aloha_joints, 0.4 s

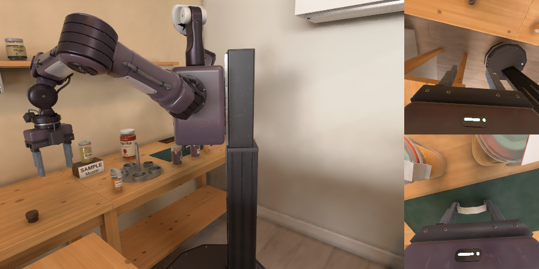R joints 17 122 -80 114 -25 9 -43, 160 -559 22, 0 0 -100, 72 70 0, 66. L joints 136 54 -130 110 -81 23 109, 447 288 235, 0 1 -100, -51 -86 0, 68. Torso joints 619. Base. Camera -26 937 494, 7 -97 -25, -100 -6 -3
[2.370, 0.937, -2.261, 1.926, -1.416, 0.408, 1.897, 0.62, 0.304, 2.128, -1.403, 1.991, -0.443, 0.156, -0.750, 0.60, 0.619, 0.000, 0.000, 0.000]

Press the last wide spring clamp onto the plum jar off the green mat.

[2.370, 0.937, -2.260, 1.927, -1.416, 0.408, 1.899, 0.62, 0.310, 2.246, -1.409, 1.983, -0.446, 0.275, -0.792, 0.51, 0.619, 0.000, 0.000, 0.000]
